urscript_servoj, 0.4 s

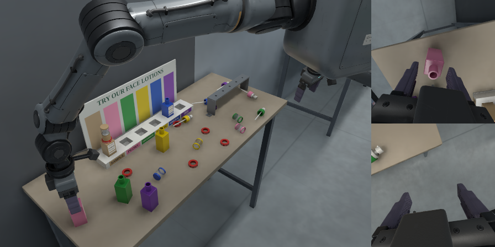R joints -29 11 -7 129 -5 -89 1, 299 -238 933, 19 -6 -98, 25 -96 11, 94. L joints 57 98 -119 73 -31 19 167, 116 753 918, 0 0 -100, 100 5 0, 58. Torso joints 580. Base. Camera -517 669 1611, 73 -31 -60, -39 -92 0
servoj([-0.5010, 0.1839, -0.1233, 2.2452, -0.0791, -1.5468, 0.0175]) # right
rq_move(0) # right
servoj([0.9962, 1.7133, -2.0709, 1.2769, -0.5358, 0.3330, 2.9229]) # left
rq_move(97) # left
set_torso([0.580])
set_base([0.000, 0.000, 0.0000])

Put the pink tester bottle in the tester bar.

servoj([0.9643, 1.6289, -2.1555, 1.2136, -0.4130, 0.3636, 3.0068]) # left
rq_move(179) # left
